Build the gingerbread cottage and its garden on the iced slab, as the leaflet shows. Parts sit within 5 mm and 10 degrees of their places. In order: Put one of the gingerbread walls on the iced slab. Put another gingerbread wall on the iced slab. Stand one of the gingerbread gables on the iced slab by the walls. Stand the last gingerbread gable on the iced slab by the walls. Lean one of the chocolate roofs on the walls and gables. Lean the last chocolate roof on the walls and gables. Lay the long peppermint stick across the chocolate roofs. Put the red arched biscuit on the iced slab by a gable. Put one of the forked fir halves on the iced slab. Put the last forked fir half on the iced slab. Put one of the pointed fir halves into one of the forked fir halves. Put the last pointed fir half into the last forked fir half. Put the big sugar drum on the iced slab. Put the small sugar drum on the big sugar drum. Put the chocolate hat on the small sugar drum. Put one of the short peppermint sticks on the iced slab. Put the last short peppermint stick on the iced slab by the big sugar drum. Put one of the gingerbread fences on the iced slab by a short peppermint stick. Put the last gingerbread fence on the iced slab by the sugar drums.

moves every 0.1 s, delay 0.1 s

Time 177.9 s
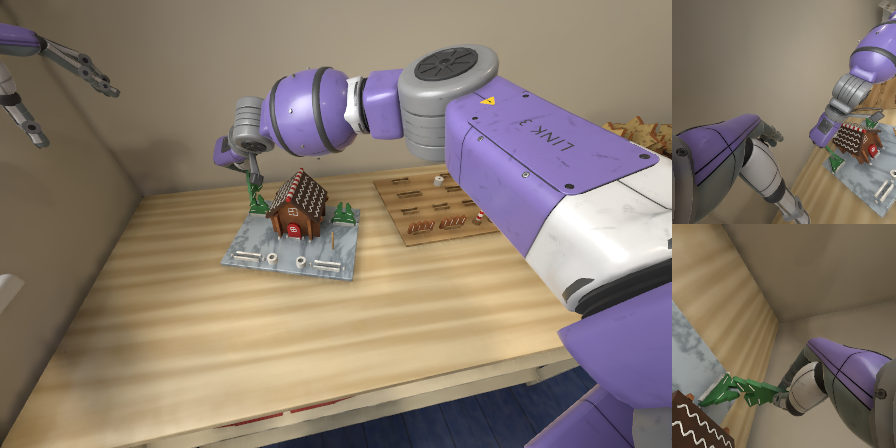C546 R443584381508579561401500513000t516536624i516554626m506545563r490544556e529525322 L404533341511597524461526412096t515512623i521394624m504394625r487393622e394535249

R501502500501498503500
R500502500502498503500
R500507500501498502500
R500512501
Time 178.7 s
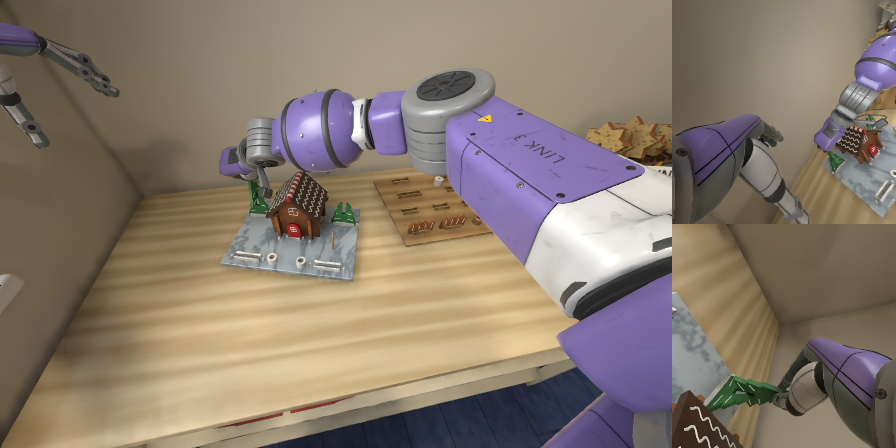C546 R442590381502578563401495510000t516536624i516554626m506545563r490544556e531530323 L404533341511597524461526412096t515512623i521394624m504394625r487393622e394535249

R500514500
R500513499
R500508499
R500503500
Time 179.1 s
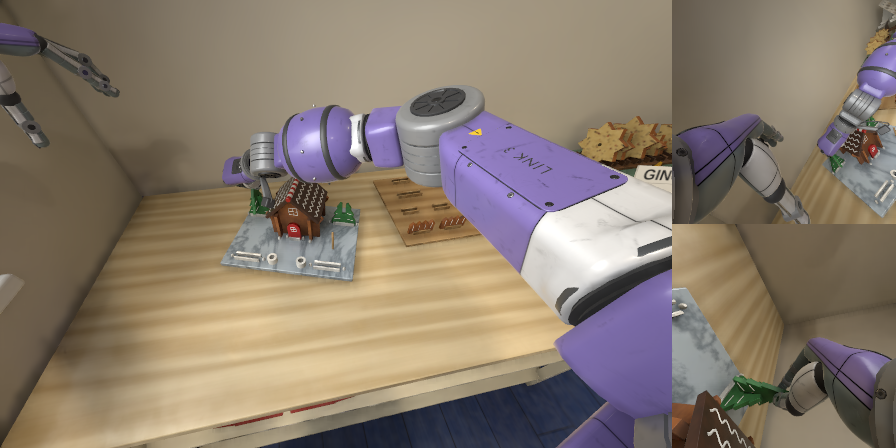C546 R442597381502578563401495510000t516536624i516554626m506545563r490544556e530534322 L404533341511597524461526412096t515512623i521394624m504394625r487393622e394535249

hold
hold
hold
R500505500
R500510500
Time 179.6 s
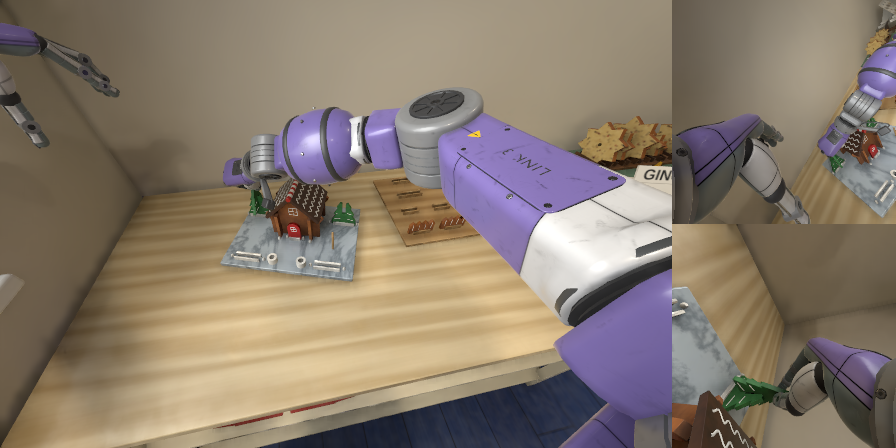C546 R442597381502578563401495510000t516536624i516554626m506545563r490544556e530535322 L404533341511597524461526412096t515512623i521394624m504394625r487393622e394535249

R500511500
R500508500t501509498i502490497
R500505500t500503499i500497499
Rt500499500i500501500
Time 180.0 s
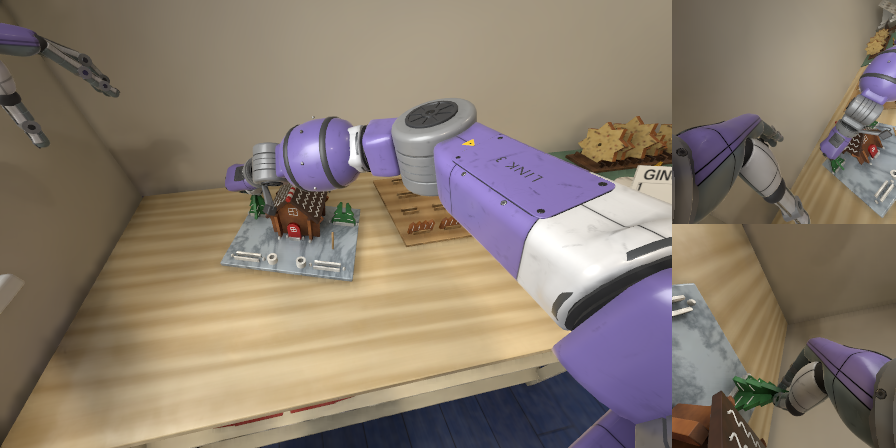C546 R443601381502578563401495510000t516536624i516554626m506545563r490544556e529537322 L404533341511597524461526412096t515512623i521394624m504394625r487393622e394535249

hold
Rt501498500i500502500
Rt501498500i500502500
Rt500494500i499507499m500500502r500499502
Rt500493500i499508499r500499505
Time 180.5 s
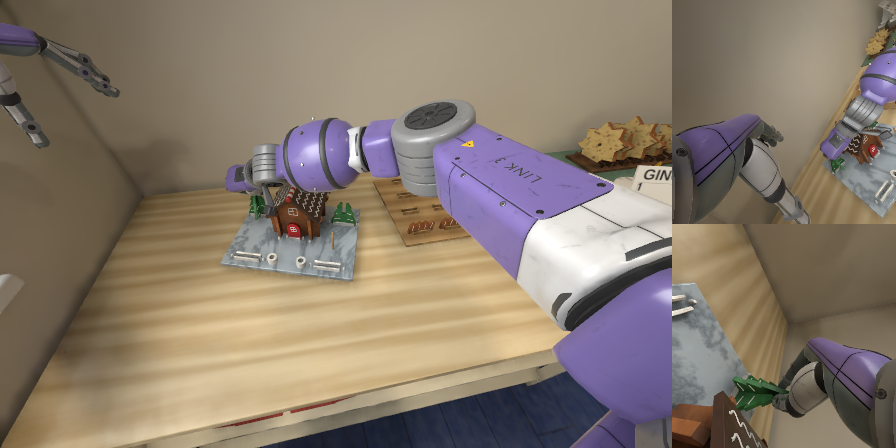C546 R442601381502578563401495510002t516534624i516556626m506545563r490544556e529538322 L404533341511597524461526412096t515512623i521394624m504394625r487393622e394535249

Rt499495500m500499507r500499505
Rt499499500m500499504r500499505
R500498500t500502500m500498505r500499505
R500489500t500502500m500499504r500499504e502489501
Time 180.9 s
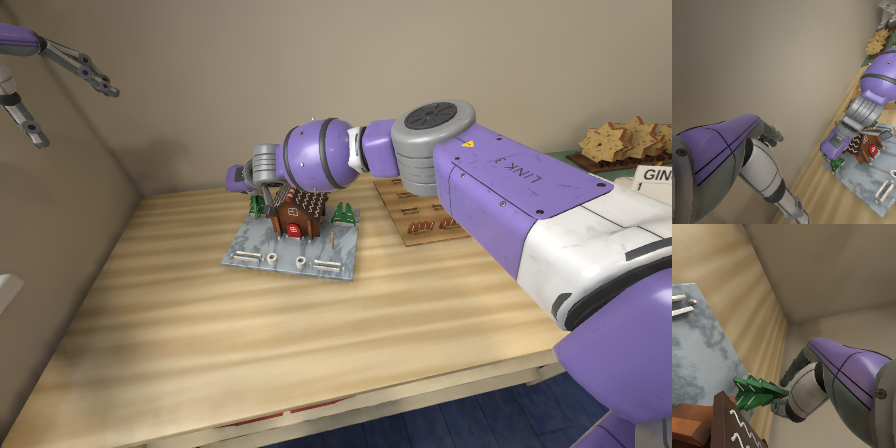C546 R442601381502578563401495510011t515528624i515564625m507544568r490542561e529538322 L404533341511597524461526412096t515512623i521394624m504394625r487393622e394535249

R500478500t500499500i500502500r500499503
R503465500500501500500
R509457501500502500500m500501502
R522458502500505500500
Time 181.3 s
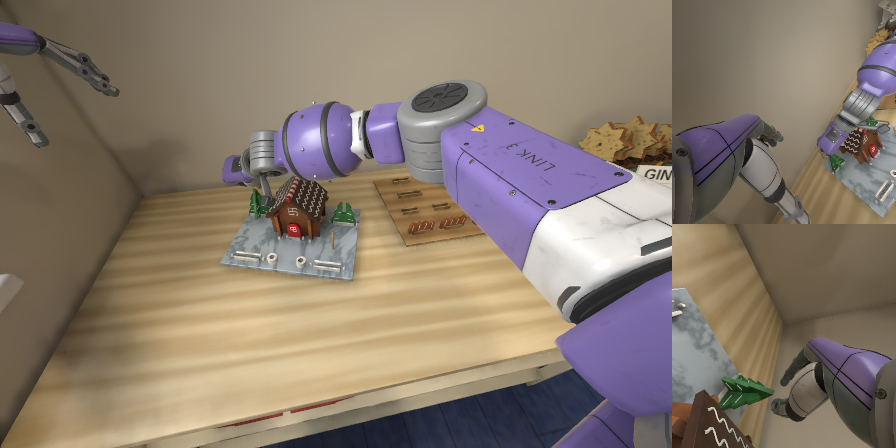C546 R443593381503578563401495510011t515528624i515566625m507542572r490541565e531531323 L404533341511597524461526412096t515512623i521394624m504394625r487393622e394535249

R535466504499507500500e532476502
R545477505499509500500m500500501e538480500
R550487506499510499500
R553495506499511499500
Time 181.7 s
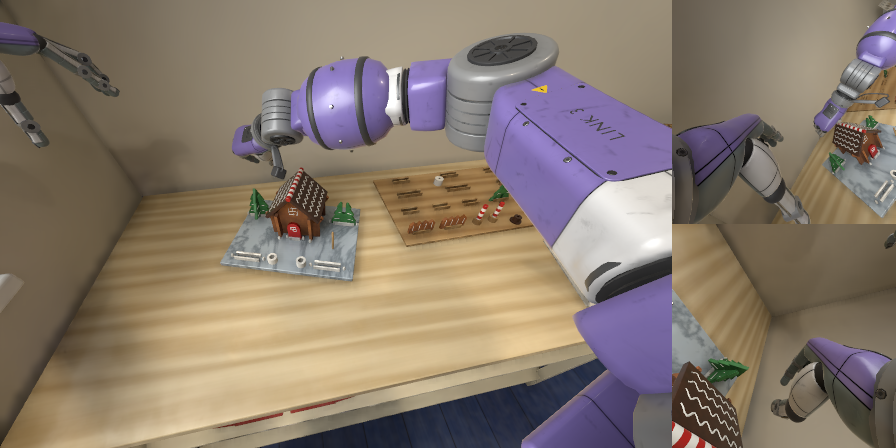C546 R456578383508578562402495519012t515527624i515567625m507543574r490541565e544522324 L404533341511597524461526412096t515512623i521394624m504394625r487393622e394535249

R553500506499511500500
R554503507500511500500
R553505507500511499500e536501492
R553505506499511499500e533500491
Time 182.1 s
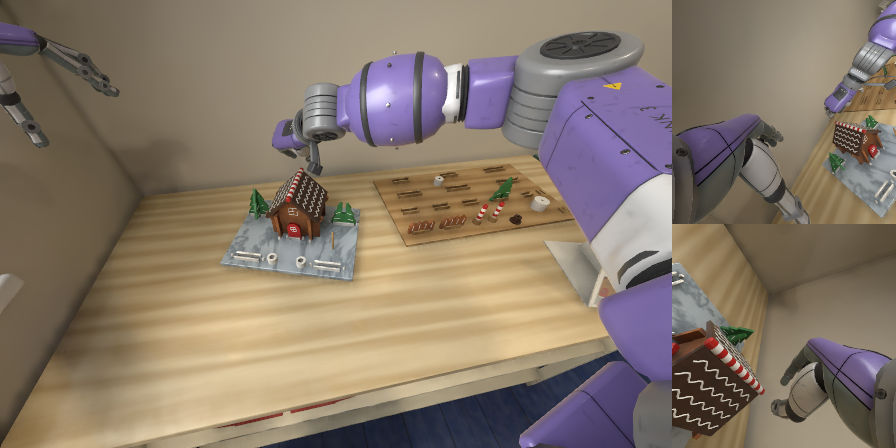C546 R479577385518578560406495534012t515527624i515567625m507543574r490541565e561522322 L404533341511597524461526412096t515512623i521394624m504394625r487393622e394535249

R553505506499511499500e533500489
R553505506499511499500
R552505506499510500500
R553506507500511500500
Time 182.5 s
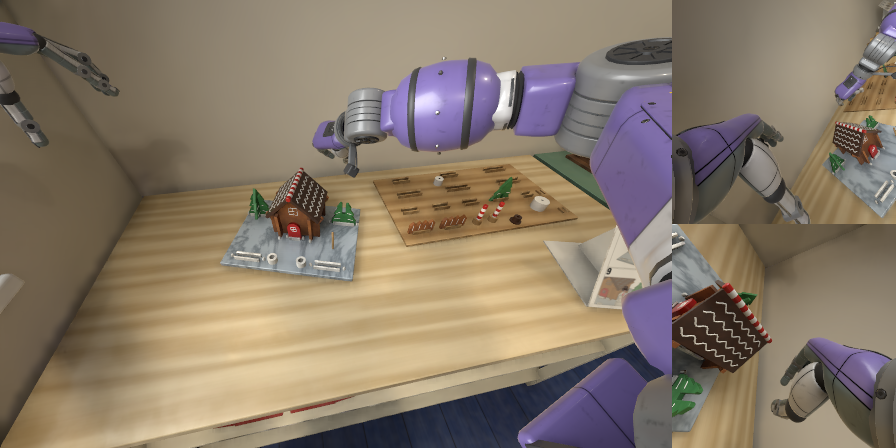C546 R502579388528578556413496549012t515527624i515567625m507543574r490541565e575522318 L404533341511597524461526412096t515512623i521394624m504394625r487393622e394535249

R554505507500511499500
R553505506499511499500e525501485
R552505506499511500500
R554505507500511500500
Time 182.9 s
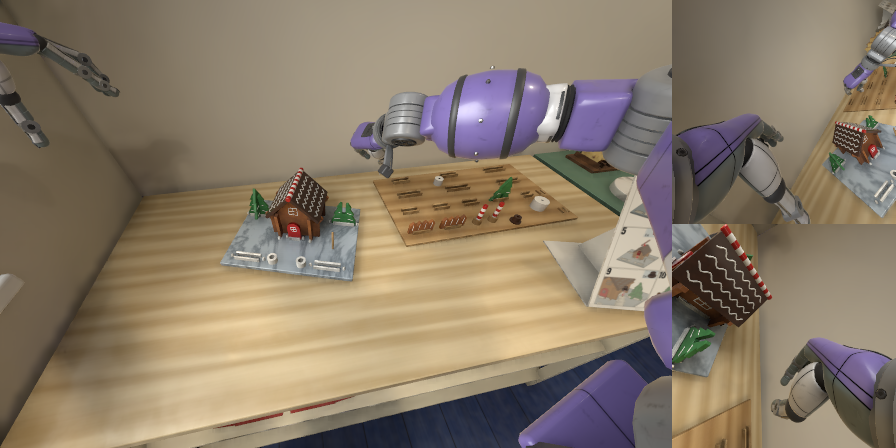C546 R524581390536579550421497562012t515527624i515567625m507543574r490541565e587524311 L404533341511597524461526412096t515512623i521394624m504394625r487393622e394535249

R554505507500511499500
R553505507499511499500
R553505506499511499500
R552504506500510500500
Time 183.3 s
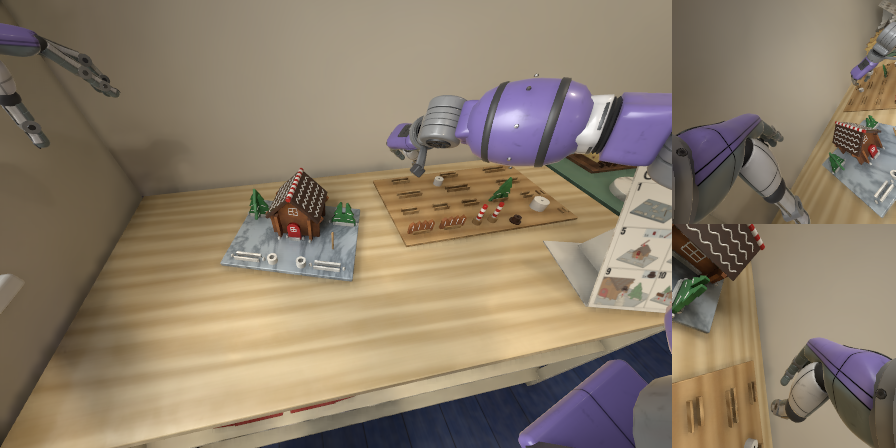C546 R548583393544579543432498574012t515527624i515567625m507543574r490541565e595526305 L404533341511597524461526412096t515512623i521394624m504394625r487393622e394535249

R552504506500510500500
R554505507500511500500e510500491
R554505507499511499500
R553504507500511499500
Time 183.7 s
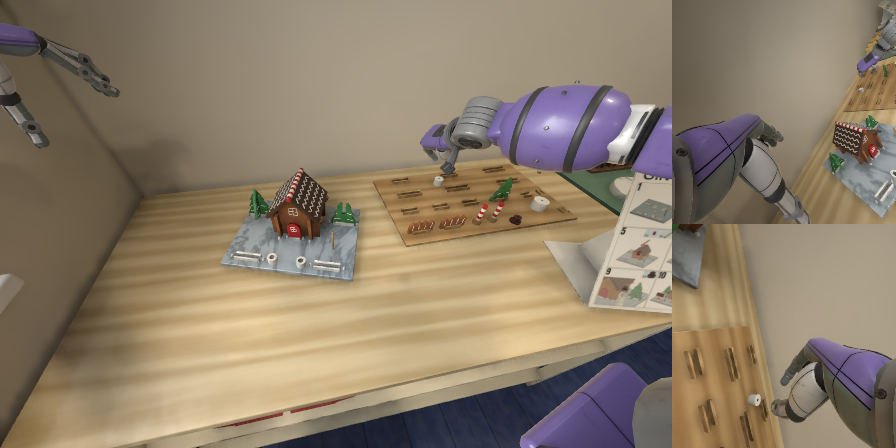C546 R570585396550579535444498583012t515527624i515567625m507543574r490541565e601528300 L404533341511597524461526412096t515512623i521394624m504394625r487393622e394535249

R554505506500511500500
R553505506500510500500
R554505507499511499500
R553505507499511499500
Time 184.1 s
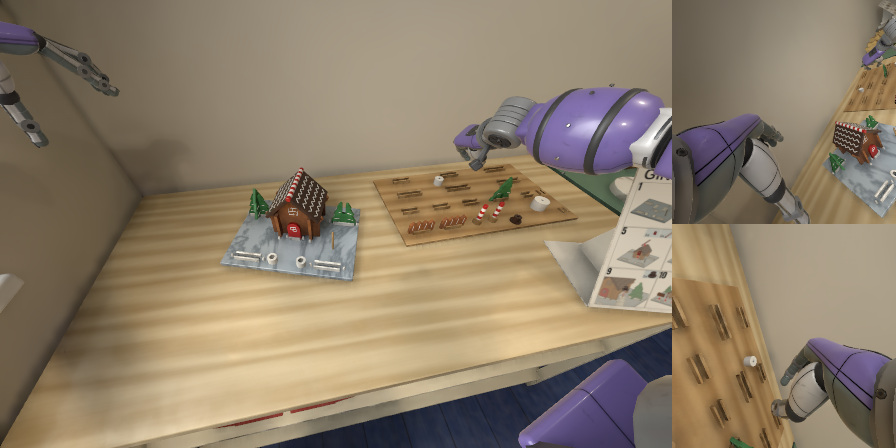C546 R590587398554579528456498590012t515527624i515567625m507543574r490541565e604529297 L404533341511597524461526412096t515512623i521394624m504394625r487393622e394535249

R551504507500510500500r500500501
R551505506500510500500
R547505506500509499500e491501509
R536507505500507499500e489499511
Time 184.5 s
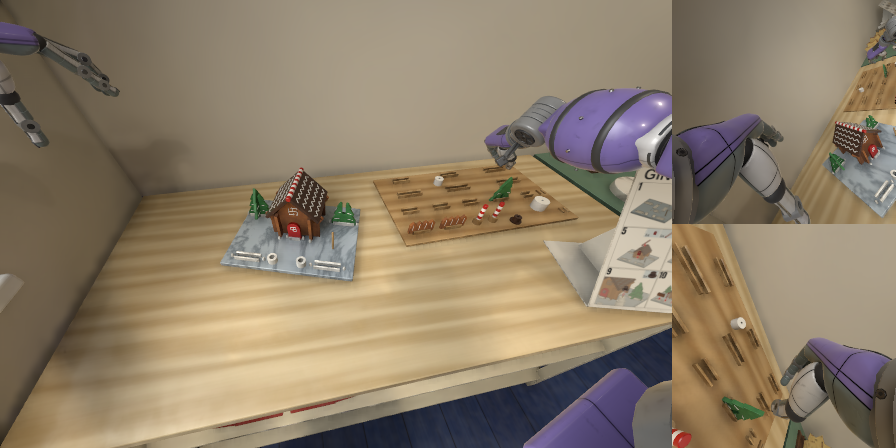C546 R615589401558579517472500596012t515527624i515567625m507543574r490541566e602530298 L404533341511597524461526412096t515512623i521394624m504394625r487393622e394535249

R521507503501504499500e493502507
R510505502
R504502500500501500500
hold
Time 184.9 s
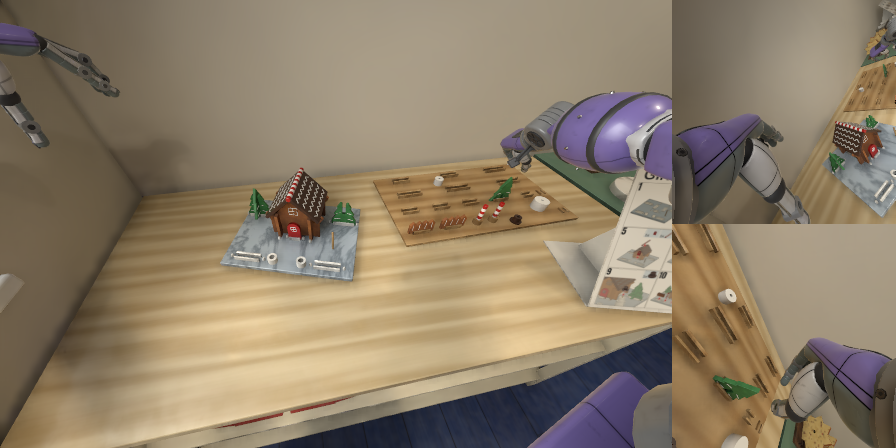C546 R626592402560579513479500598012t515527624i515567625m507543574r490541566e599531302 L404533341511597524461526412096t515512623i521394624m504394625r487393622e394535249

R499500500
hold
hold
hold
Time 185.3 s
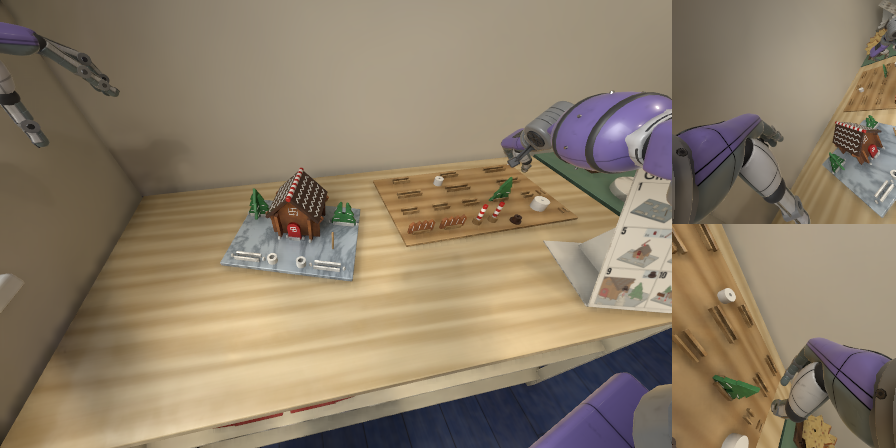C546 R626592402560579513480500598012t515527624i515567625m507543574r490541566e599531302 L404533341511597524461526412096t515512623i521394624m504394625r487393622e394535249

R499508500
R499517500500499500500
R499524500
R499526500t500502500i500498500
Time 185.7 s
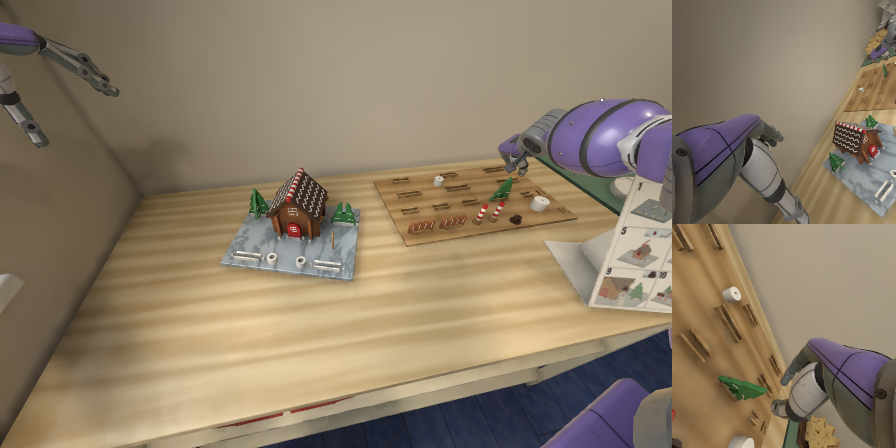C546 R626597402560579513479500598012t515527624i515567625m507543574r490541566e598532303 L404533341511597524461526412096t515512623i521394624m504394625r487393622e394535249

R499522500t500503500r500500499
R500516500t501507498i501493498m500501498r500500498
R500508500t499500500i500499500m499501500r500499500
Rt500503499i500496499r501500500
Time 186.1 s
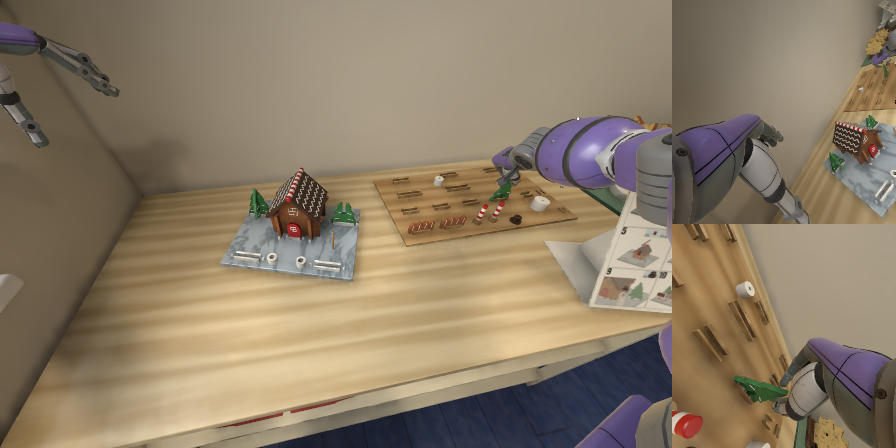C546 R626605402560579513479500598008t515530624i516564625m507543574r490541565e595536305 L404533341511597524461526412096t515512623i521394624m504394625r487393622e394535249

Rt500506499i500494499m500500498r500500498
Rt500502501i500498501m500500501r500500501
Rt500501501i500499501r500500501
Rt499500501i500499501
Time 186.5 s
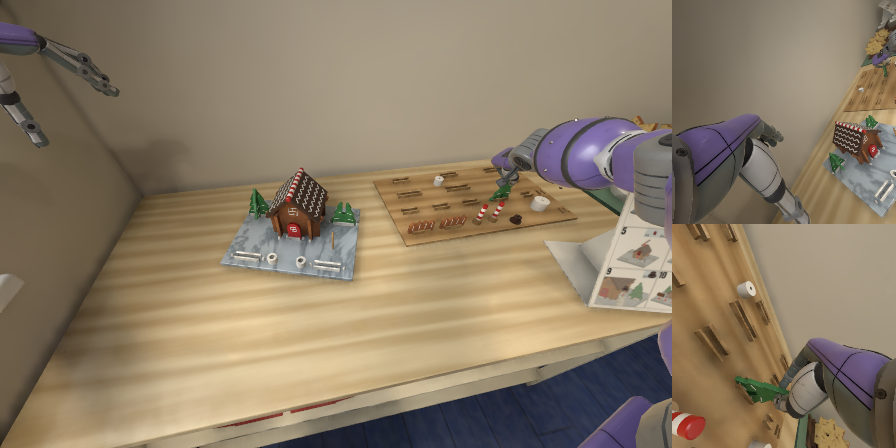C546 R626605402560579513479500598002t515535624i516560625m506544573r490540565e595536305 L404533341511597524461526412096t515512623i521394624m504394625r487393622e394535249

Rt499503500i500495500
Rt500504500
Rt500504500i500495500
Rt500501499i500498499
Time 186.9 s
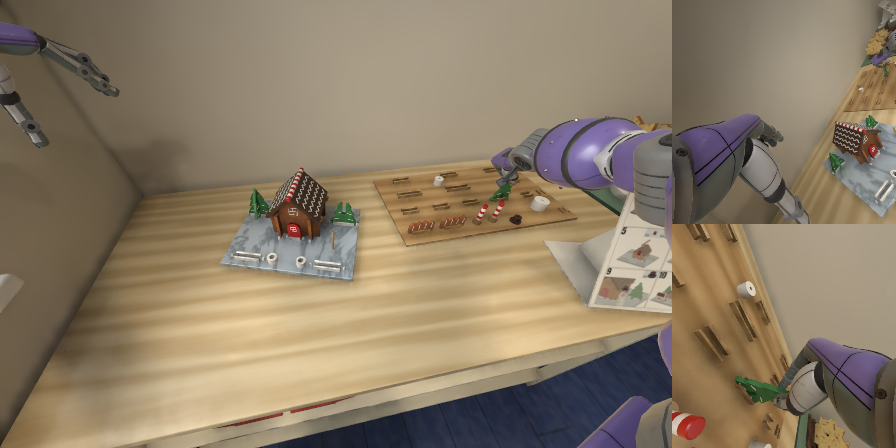C546 R626605402560579513479500598000t515536624i516557626m506544574r490540566e595536305 L404533341511597524461526412096t515512623i521394624m504394625r487393622e394535249

Rt501505498i501493497m500500499r500500499
Rt501510497i502490496m500500497r500500497
Rt501511496i502490496
R500498500m500500497r500500497
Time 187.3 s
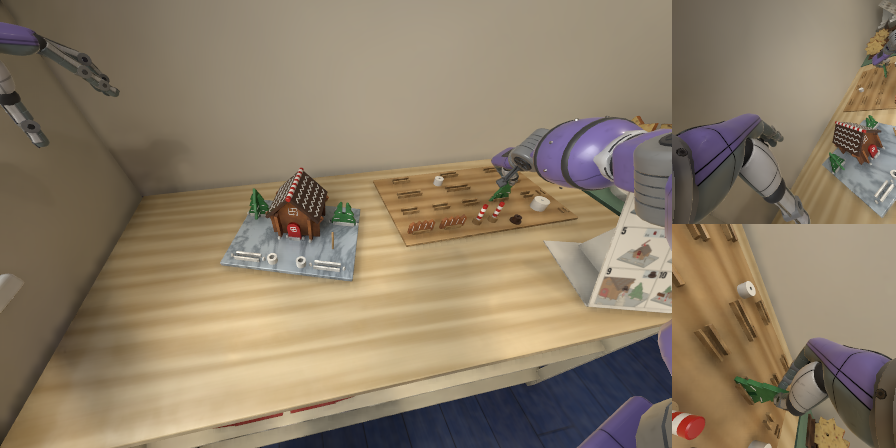C546 R626605402560579513479500598000t515537624i516555625m506544572r490540564e595536305 L404533341511597524461526412096t515512623i521394624m504394625r487393622e394535249

R500490500m500500497r500500497
R496481499500499500500t501510497m500500497
R480479495500494500500m500500497r500500497
R463482490500489500500
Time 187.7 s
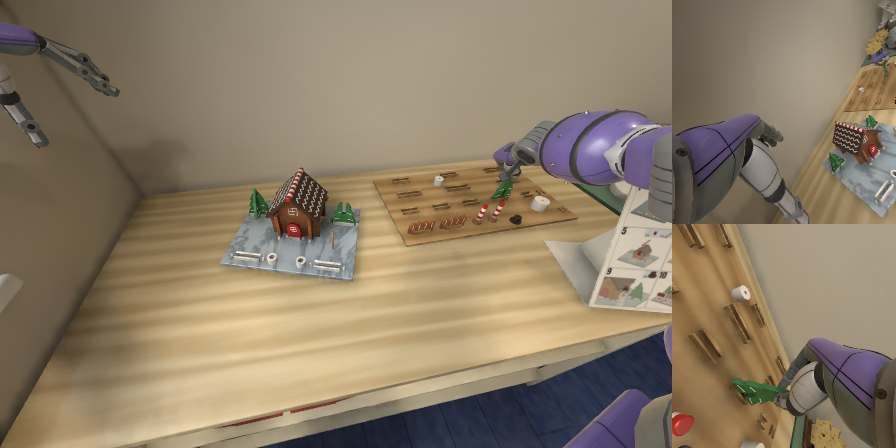C546 R625601402560579514478500598000t515537624i517555625m506544569r490540561e597534303 L404533341511597524461526412096t515512623i521394624m504394625r487393622e394535249

R453487488500486500500m500500497r500501497
R449491487500486500500
R448493487499485500500
R449494487499485500500m500500497r500501498
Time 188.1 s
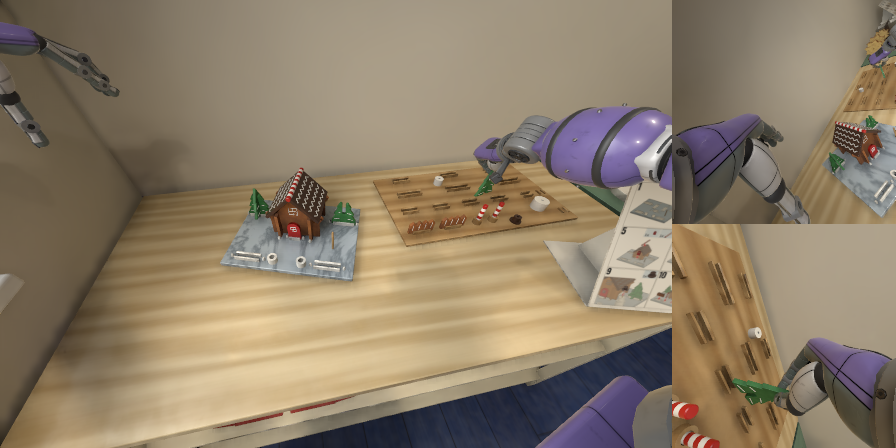C546 R607595398557579524461500592000t515537624i517555625m506544566r490541558e605531296 L404533341511597524461526412096t515512623i521394624m504394625r487393622e394535249

R449494487500485500500
R447494486500485500500
R448493486499485500500e502495500
R450494487499485501500
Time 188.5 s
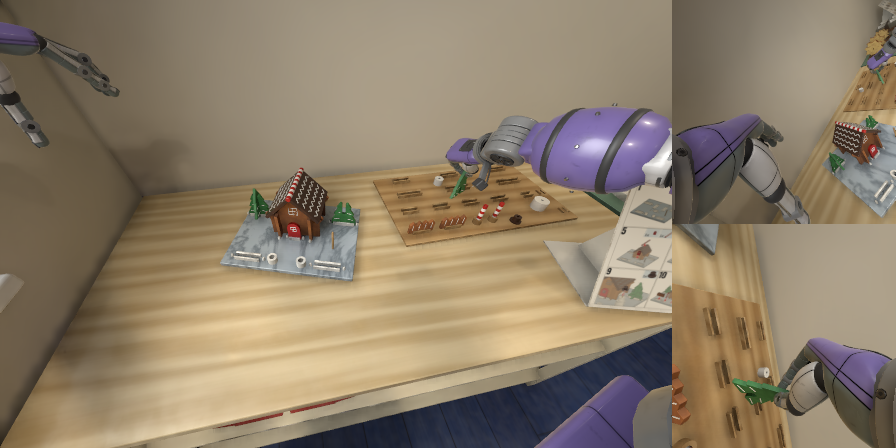C546 R582592392550578538440500580000t515537624i517555625m506544563r490542556e607531293 L404533341511597524461526412096t515512623i521394624m504394625r487393622e394535249

R448493488500485501500
R449494487500485500500
R448493487500485500500
R449493487499485500500
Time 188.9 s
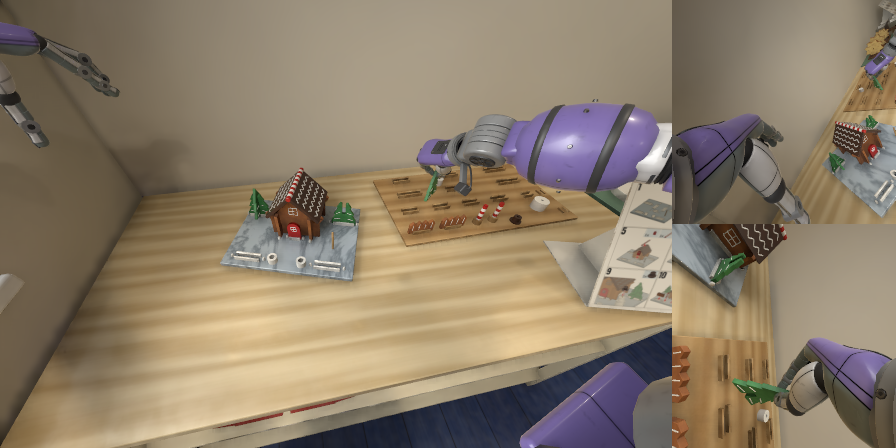C546 R560589386540578548424500565000t515537624i517555625m506544563r490542556e606529294 L404533341511597524461526412096t515512623i521394624m504394625r487393622e394535249

R449494487499485500500
R450493488500486501500e488494514
R450493488500486501500e487493514
R449492488500485500500e484493516
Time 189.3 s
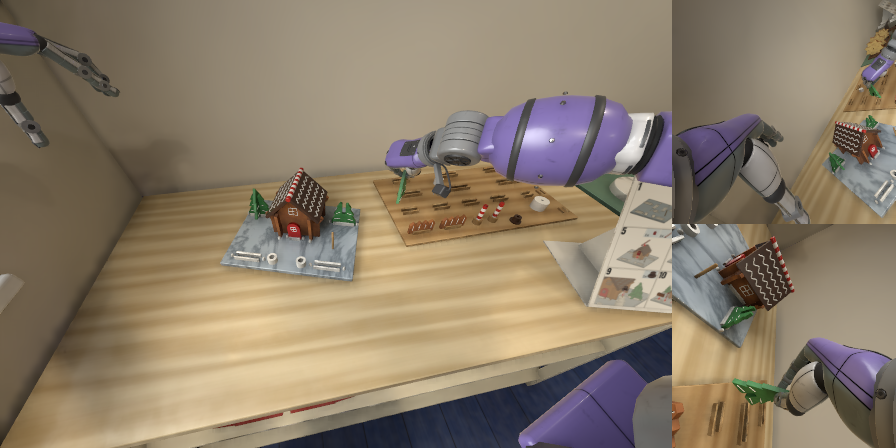C546 R538586381529578555412500547000t515537624i517555625m506544563r490542556e602528299 L404533341511597524461526412096t515512623i521394624m504394625r487393622e394535249

R449494487499485500500e482494517
R449493487500485501500e481492517
R451494488500485501500e479493517
R455494489500486500500
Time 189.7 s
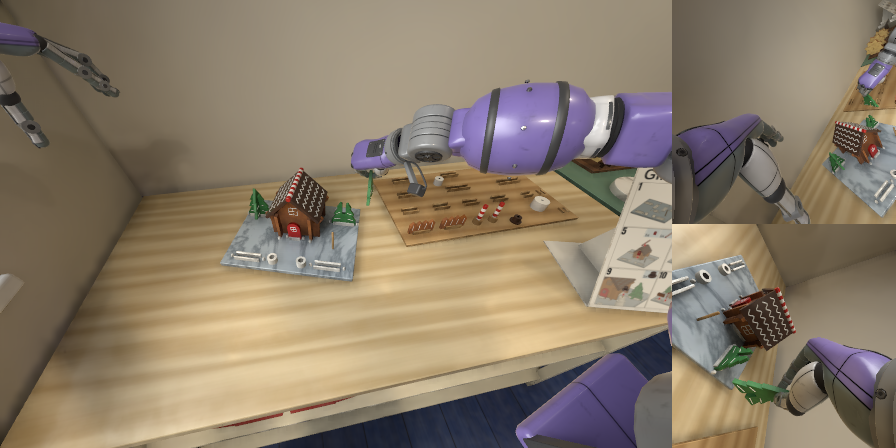C546 R516583376517579560404500527000t515537624i517555625m506544563r490542556e595525305 L404533341511597524461526412096t515512623i521394624m504394625r487393622e394535249

R466499492500490500500
R480504495500494500500
R491504498
hold
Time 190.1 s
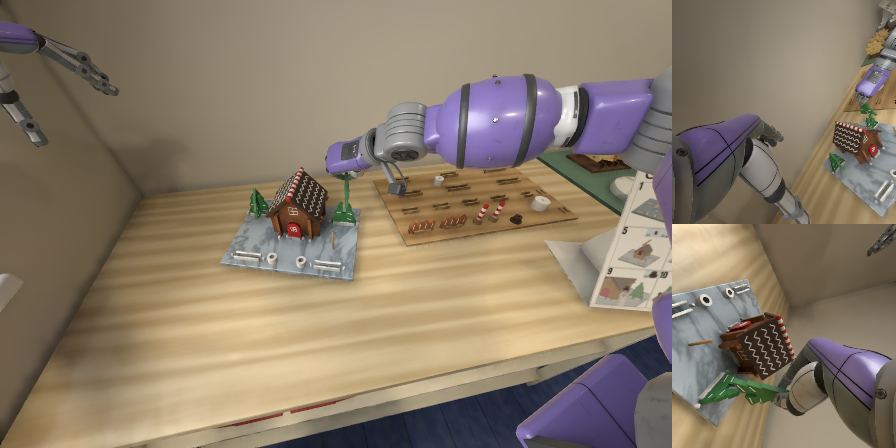C546 R503583373509579561401500514000t515537624i517555625m506544563r490542556e588523311 L404533340511597524461526412096t515512623i521394624m504394625r487393622e394535249

Rt502510497m500501499r499501500
hold
hold
R500501500500500502500
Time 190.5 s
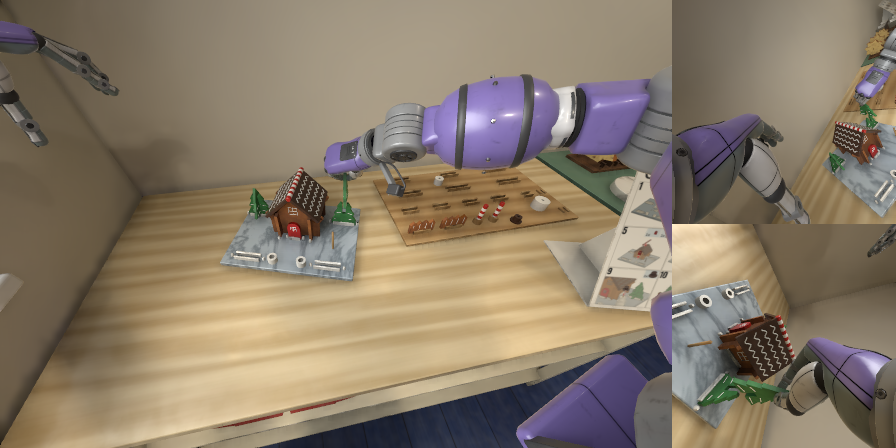C546 R503583373509579561401500514000t515537624i517555625m506545563r489543556e587523311 L404533340511597524461526412096t515512623i521394624m504394625r487393622e394535249

R500501500500500504500
R501501499500501504500
R501502499500501503500
R500507500
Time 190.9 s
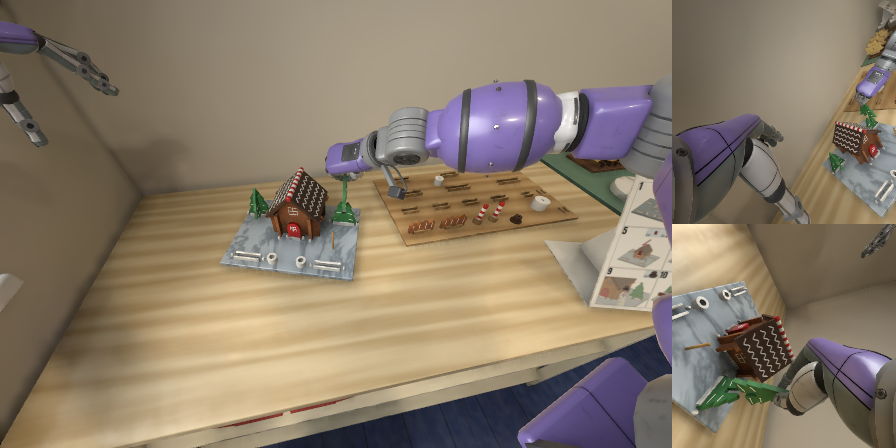C546 R503584372506579561401496515000t515537624i517555625m506545563r489543556e589524310 L404533340511597524461526412096t515512623i521394624m504394625r487393622e394535249

R500512500500500501500
R500515500
R500515500
R499516500
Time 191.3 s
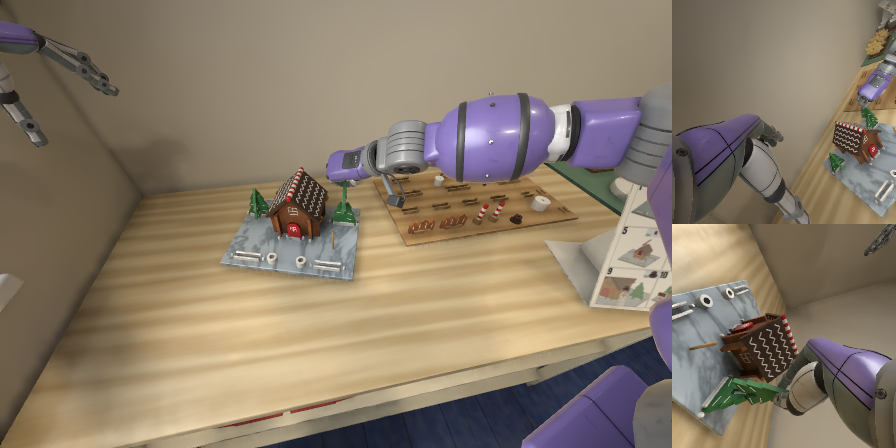C546 R503588373505579561401495515000t515537624i517555625m506545563r489543556e589527310 L404533340511597524461526412096t515512623i521394624m504394625r487393622e394535249

R500516500
R500515500
R500513500
R500508500
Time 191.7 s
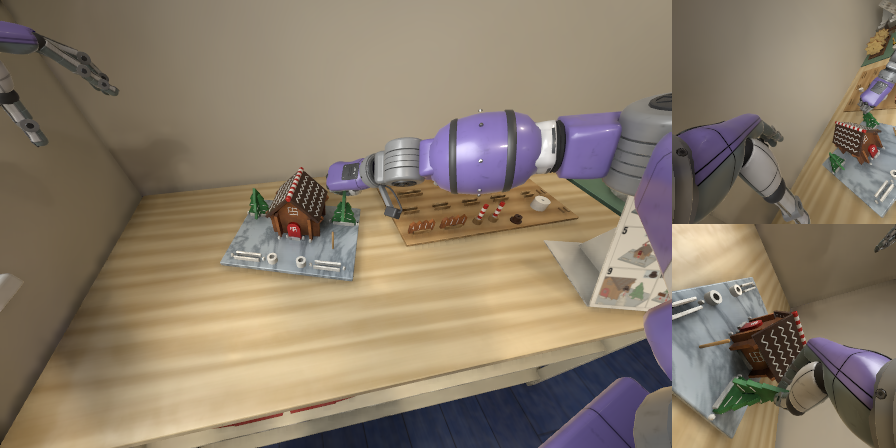C546 R503595373505579561401495515000t515537624i517555625m506545563r489543556e588530311 L404533340511597524461526412096t515512623i521394624m504394625r487393622e394535249

R500503500
hold
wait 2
R500506500
R500511500
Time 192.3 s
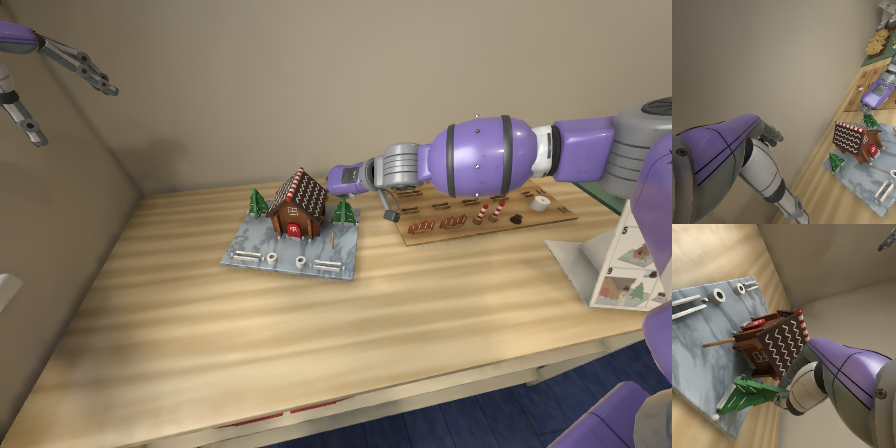C546 R503596373505579561401495515000t515537624i517555625m506545563r489543556e587531311 L404533340511597524461526412096t515512623i521394624m504394625r487393622e394535249

R500511500t503511497i501491497
R500508500t502508498i501493498
R500505500t500503499i500498499
Rt499499500i500500499
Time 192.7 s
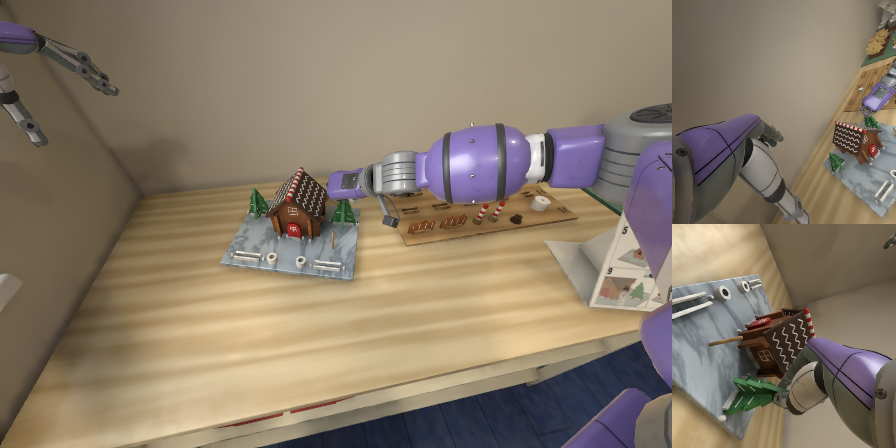C546 R503600373505579561401494515000t515538624i516556625m506545563r489543556e587534311 L404533340511597524461526412096t515512623i521394624m504394625r487393622e394535249

Rt500498500i500501500
Rt500498500i500501500
Rt501497500i500502500
Rt501495500i500505500m500500502r500499501
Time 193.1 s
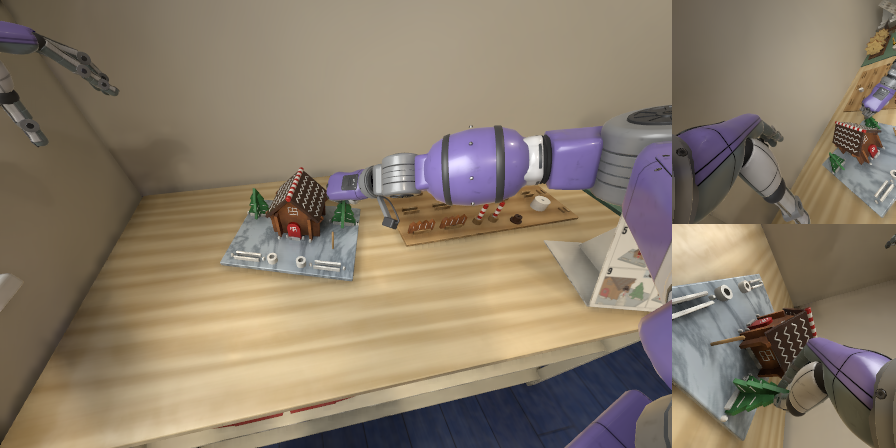C546 R503601373505579561401494515001t515536624i516557625m506545562r489543556e587534311 L404533340511597524461526412096t515512623i521394624m504394625r487393622e394535249

Rt500495500i499505500r500499505
Ri499504500m500499507r501497507
Ri499502500m500499508r501498507
R500499500r501499505
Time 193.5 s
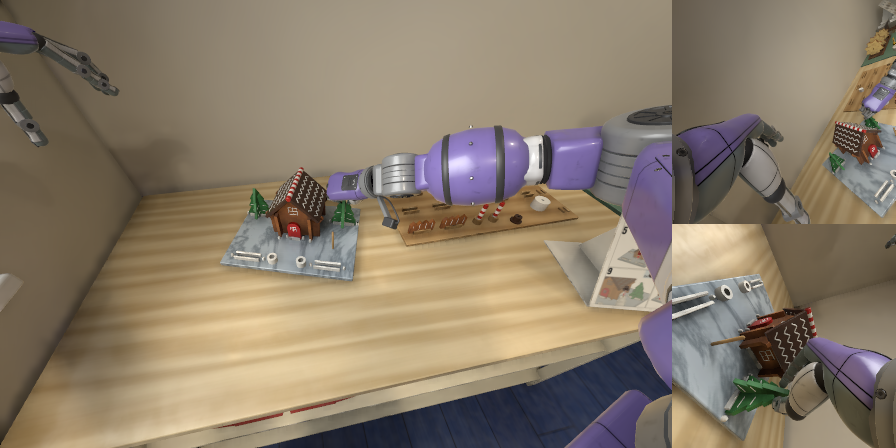C546 R503601373505579561401494515008t515530624i516562625m506545565r489541560e587534311 L404533340511597524461526412096t515512623i521394624m504394625r487393622e394535249

R500492500m500501503r500500503
R500484500m500500502
R500473500m500500502e504483498
R500465500e505479497
